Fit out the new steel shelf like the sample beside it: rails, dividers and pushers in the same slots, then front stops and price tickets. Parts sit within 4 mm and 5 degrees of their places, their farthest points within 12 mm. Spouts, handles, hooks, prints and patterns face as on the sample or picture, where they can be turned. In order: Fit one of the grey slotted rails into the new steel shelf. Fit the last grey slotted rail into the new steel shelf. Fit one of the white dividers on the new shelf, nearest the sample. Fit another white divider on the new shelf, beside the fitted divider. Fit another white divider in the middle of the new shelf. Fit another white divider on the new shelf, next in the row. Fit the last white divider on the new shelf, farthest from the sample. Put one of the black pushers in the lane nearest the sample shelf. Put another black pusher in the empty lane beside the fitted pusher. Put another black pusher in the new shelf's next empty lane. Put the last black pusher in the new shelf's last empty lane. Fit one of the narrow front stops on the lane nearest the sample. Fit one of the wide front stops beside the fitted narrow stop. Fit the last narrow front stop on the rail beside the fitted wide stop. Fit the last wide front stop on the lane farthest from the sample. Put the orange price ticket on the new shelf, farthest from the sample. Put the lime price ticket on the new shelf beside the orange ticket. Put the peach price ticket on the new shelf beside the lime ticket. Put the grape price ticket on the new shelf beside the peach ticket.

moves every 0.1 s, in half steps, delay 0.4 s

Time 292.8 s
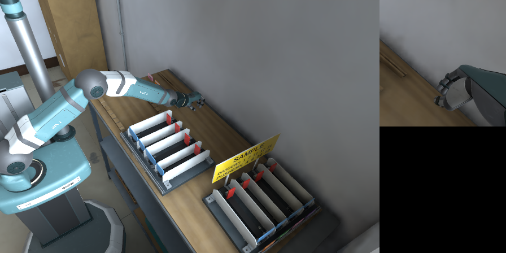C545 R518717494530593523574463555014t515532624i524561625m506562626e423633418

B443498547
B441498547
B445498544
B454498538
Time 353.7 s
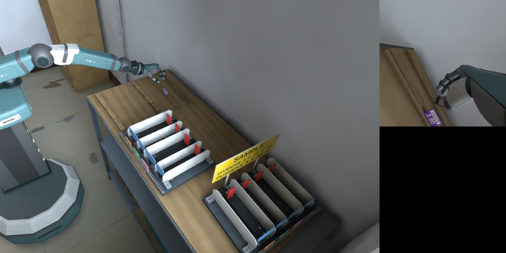C545 R467717547553585500562461568013t514533624i524561626m506561625e349653487

R528508459496504502500
R538518446496506502500
R537528448494506501500
R522540466
R510544485
R501530498500500500500
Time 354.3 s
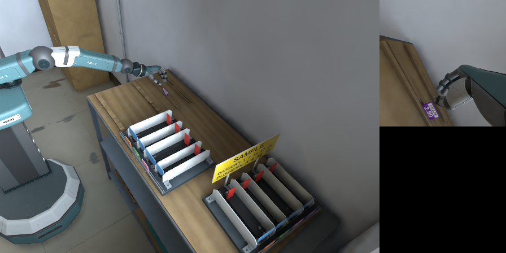C545 R471718542552585497564463567013t514533624i524561626m506561625e351655486

hold
hold
hold
hold
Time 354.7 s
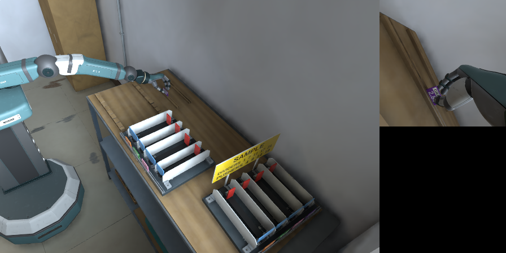C545 R475727536552585494566465567013t514533624i524561626m506561625e353665484

Rt501505500i500494500m500496500
hold
Rt500505500i500494500m500495500
Rt500504500i500494499m500495500
Rt500504500m500495500
Rt500499500i500499500m500495500
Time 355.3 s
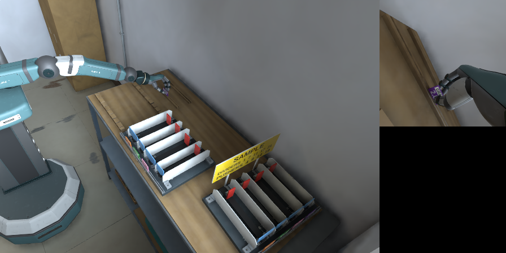C545 R475727536552585494566465567006t515536624i524556626m506558625e353665484

Rt501505498i499497499m500499499
Rt501511496i498495498m500498498
Rt502516494i498493497m499496497
Rt501514495
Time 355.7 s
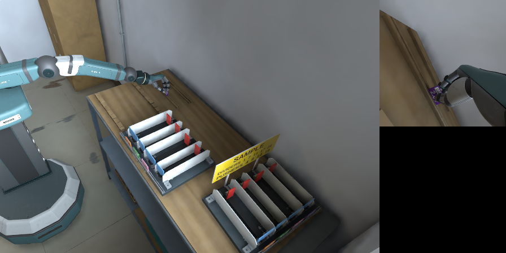C545 R475727536552585494566465567000t515538625i524553626m506554626e353665484

Ri498493497m499495497
hold
hold
hold
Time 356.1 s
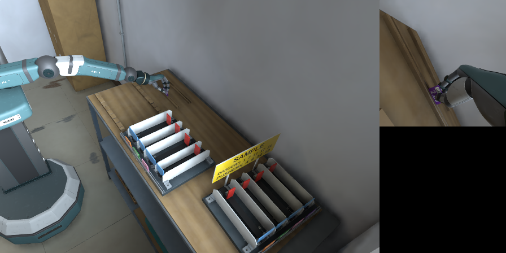C545 R475727536552585494566465567000t515540624i524552625m506553625e353665484

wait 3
R497464500
R491434498
R464436484500500500500
R434468470499500502500
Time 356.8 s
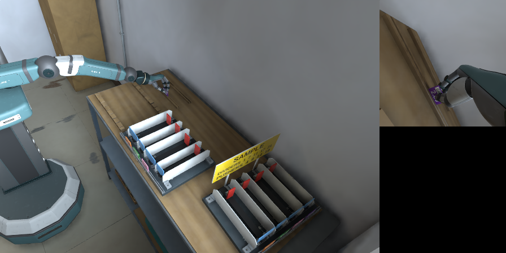C545 R475727536552585494566465567000t515540624i523552625m506553624e353665484

R412482459499500504500
R400488455
R394490453499500504500
R393492451
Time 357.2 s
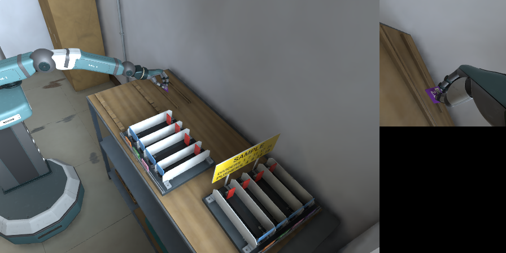C545 R472718535552585494566465567000t515540624i523552625m506553624e351653483

R394492453498500506500
R395490451
R395490451496500505500
R395492451
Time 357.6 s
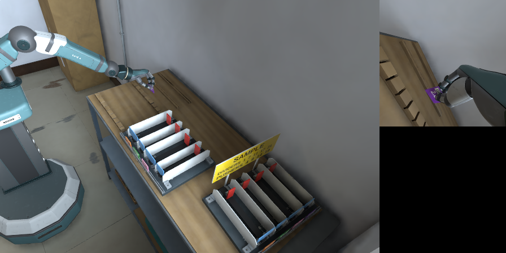C545 R452714526551586493566466567000t515540624i523552625m506553624e341629479

R395492451499500504500
R395490451498500506500
R395490451
R395490451499500504500
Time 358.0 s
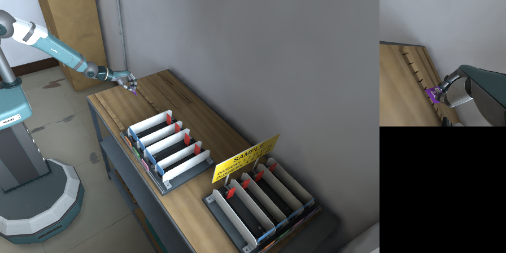C545 R430712517549587492567468567000t515540624i523552625m506553624e329613473

R404492456499500504500
R419494463
R446496474497500503500
R476500488
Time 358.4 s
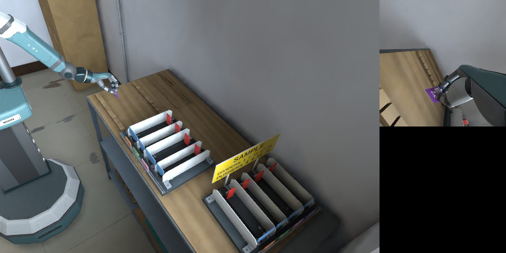C545 R405710506547588491567471568000t515540624i523552625m506553624e312600466

R495500496
hold
hold
B502500500
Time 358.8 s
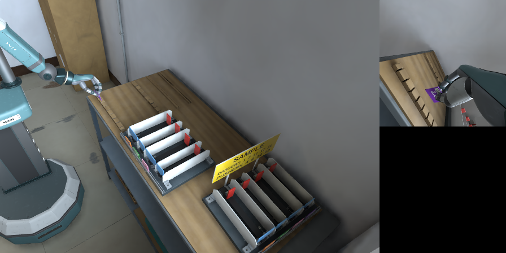C545 R391709500546588491568472568000t515540624i523552625m506553624e305596463

B508500500
B516500500
B525500500
B533500501
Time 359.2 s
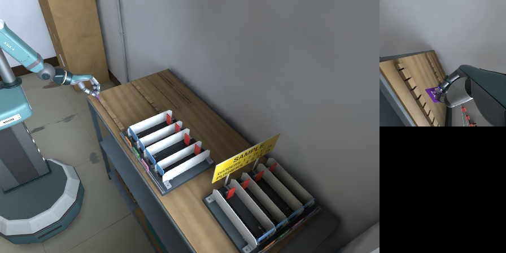C545 R391709499545589490568473568000t515540624i523552625m506553624e304596462

B540500501
B547500501
B553500501
B558500501
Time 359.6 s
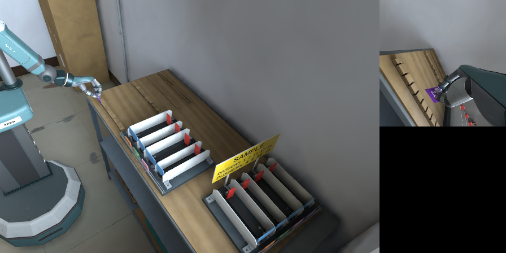C545 R395709493545589490568473568000t515540624i523552625m506553624e310596455

B563500501
B568500501
B571500502
B573500502
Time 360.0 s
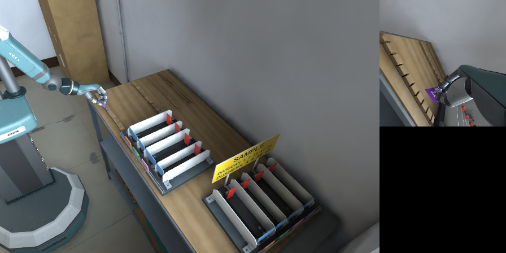C545 R407709477545589490568473568000t515540624i523552625m506553624e322596438

B574500501
B574500501
B574500501
Rt500512495m500496498 B573500502
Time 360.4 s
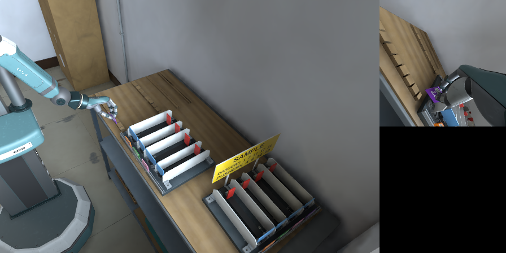C545 R424709455545589491568473568000t515540624i523552625m506553624e340596414

B570500502
B566500501
B562500501
B557500501
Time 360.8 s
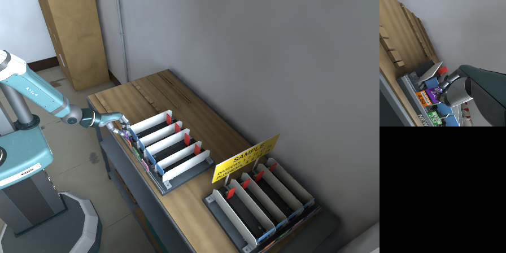C545 R440709433545589491567473569000t515540624i523552625m506553624e354596396

B551500501
B545500501
B538500501
B530500500
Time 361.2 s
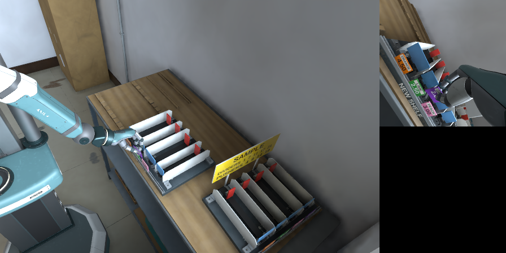C545 R457709411545589491567473569000t514540623i523552625m506553624e371596373

B522500500
B513500500
B505500500
hold
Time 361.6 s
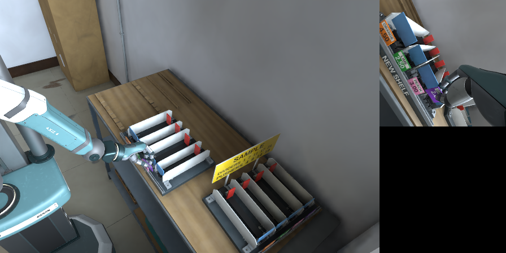C545 R469709395545589491567473569000t514540623i523552625m506553624e384596356

hold
hold
hold
hold
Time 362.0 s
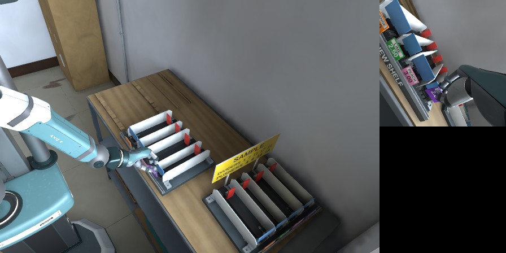C545 R472709391545589491567473569000t514540623i523552625m506553624e386596353

hold
hold
hold
R500510497509508502500
R502520494519514502500
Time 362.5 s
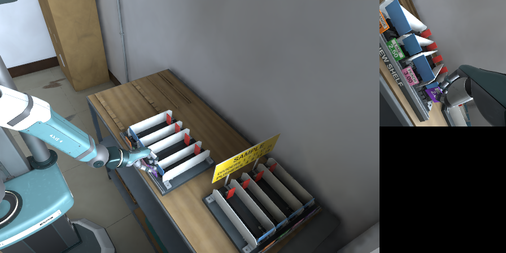C545 R472709391545589491567473569000t514540623i523552625m506553624e386596353

R503524493523518503500
R503524493525518505500
R502524491525518505500
R503522493523516503500
R501514496514510501500
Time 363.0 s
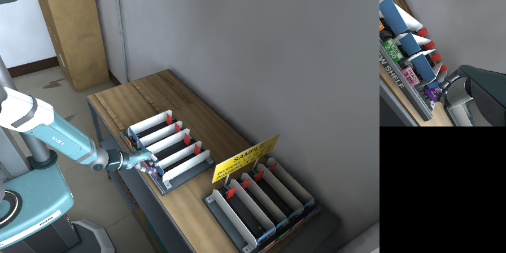C545 R472712391543590497573467560000t514540623i523552625m506553624e390597354

Rt502512496m500495498
hold
hold
hold
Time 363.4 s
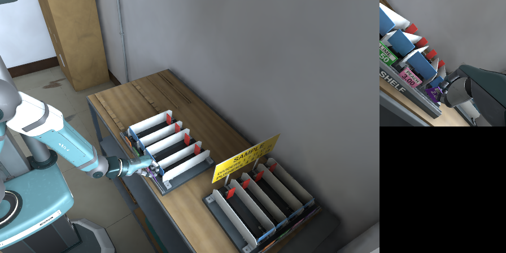C545 R473717390541591506579461547000t514540623i523552625m506553624e394600355

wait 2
R503502500497498500500
R504504501495498503500
R503506503
R502506501
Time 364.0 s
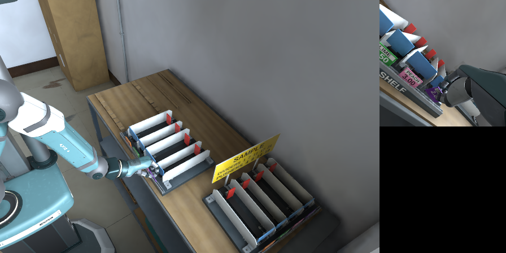C545 R473717390541591506579461546000t514540624i523552625m506553625e395600355

R502508501
R502510501500500497500
R500514503500496490500
R499516504498494483500
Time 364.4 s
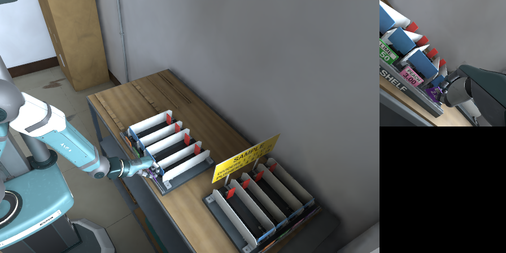C545 R473718390540592505580463548000t514540624i523552625m506553625e396600356

R501522506498494480500
R501524506495494481500
R500518503497496487500
Rt501510496i499492497m499493496
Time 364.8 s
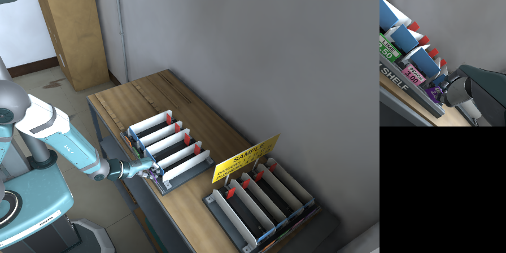C545 R474720390544590505577459549000t514540623i523552625m506554625e398602357

hold
hold
hold
R504508498
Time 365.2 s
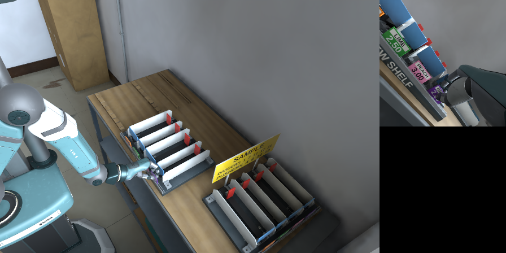C545 R474722391553584505570452553000t514542623i524553625m506555625e404606360

R507508495498500499500
R508508493
R508508493
R507508495499500502500t501509498i497492497m500492497
hold
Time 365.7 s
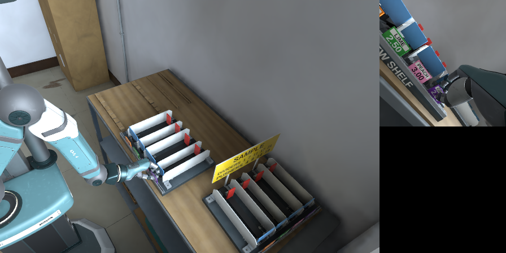C545 R474722391553584505570452553000t514542623i525552625m506555625e404606360

R504510498
R503510500
Rt500508497i497490496m499491495
hold
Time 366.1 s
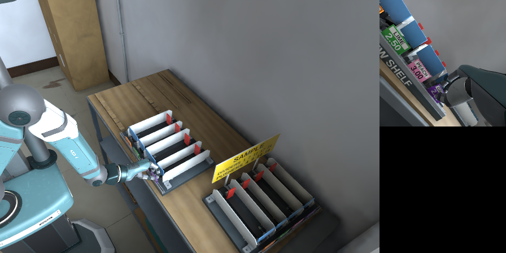C545 R474722390554584505570452553000t515542623i525553625m506555625e404606360

hold
hold
hold
R503512500t502515494i496488495m499488494
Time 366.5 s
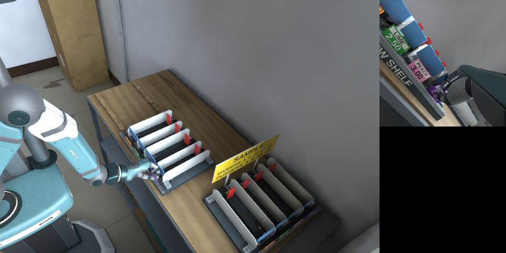C545 R474722390554584504570453553000t515542623i524553626m506555625e404606360

Rt502519492i496486494m499486493
R504514498
R504516498i497485493m500486492
hold
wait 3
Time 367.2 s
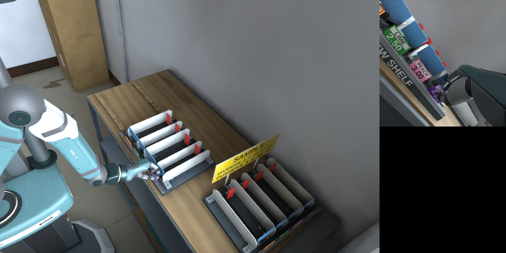C545 R474722391554584505570452553000t515543623i525552625m505555625e404606360

hold
R503514503497498500500
R502514504496496499500
R500514503494496498500
R500514503494496498500
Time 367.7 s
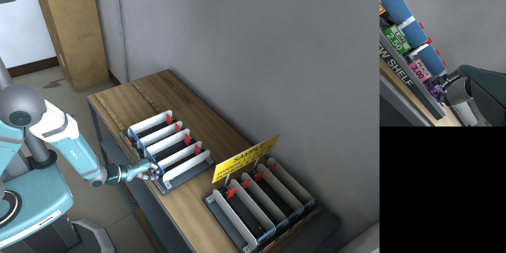C545 R474723390554584504570452553000t516542623i529551625m508554625e404607360

hold
R502514504497498500500t502519492i491485493
hold
hold
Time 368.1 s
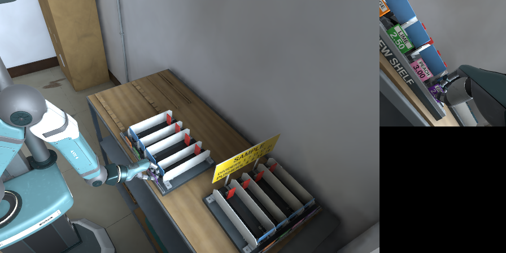C545 R474723390555583503568453556000t516542623i529552625m508554625e405607360

hold
R503508500t503514495i495487495m498490495
R503506500t501505499i498496499m499496499
R502502501t500499500i501501500m500501500
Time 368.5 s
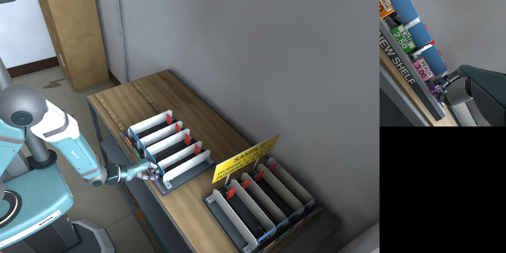C545 R474723391556583502567453557000t515543623i526553625m508554625e405607360

R500498500t500497500i501503500m501503500
R498482499t500495500i501504499m501505499
R495460496499500502500t500492500i501508499m500505499
R494436495497500507500t500494501i499506500m499503500
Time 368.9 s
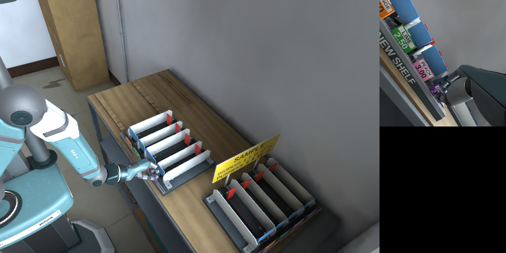C545 R474723391556583502567454558000t515542623i525554626m507555625e404607360

R495424493494500513500i498503500
R497426495493500515500m499500501
R497438497494500513500i499499500
R498464499
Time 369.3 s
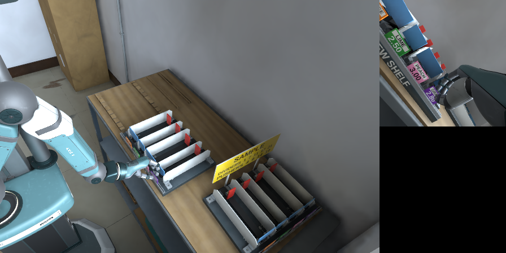C545 R473718390555584501568455558010t515535623i526560625m508561624e400604358

hold
hold
hold
hold
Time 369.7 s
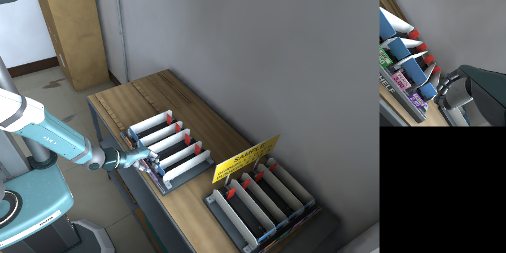C545 R472704389546589498572464559013t515533624i524561625m507561626e384595351

R500500500
hold
R500486500501502506500t500488500i500512500m500512500
R501462498497504516500t500485500i500514500m500514500
R501440498497504523500i500512500
R501428498496506527500t500494500
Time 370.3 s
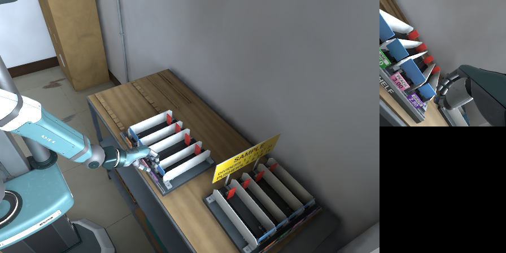C545 R472703389546589498572464559013t515533624i524561625m507561626e382594350

R503430500496506527500
R503436500495506525500
R501454498498504519500
R501478498
